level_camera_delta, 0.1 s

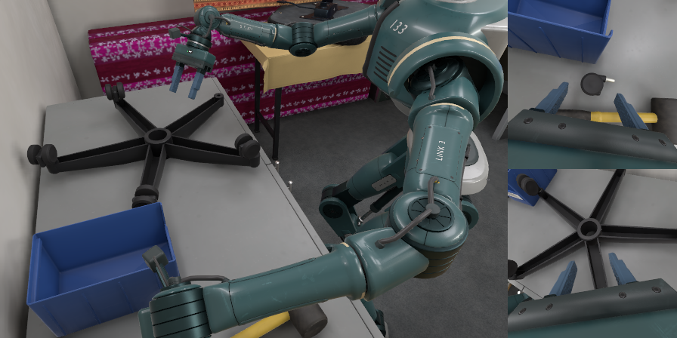R -200 512 917, -34 78 -52, -83 1 55, 59. L -112 569 289, -16 87 46, 95 0 33, 85. Base. Camera 1436, 0 66 75, 100 0 0

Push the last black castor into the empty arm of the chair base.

R500500500 L499505501500499500500 B500500500
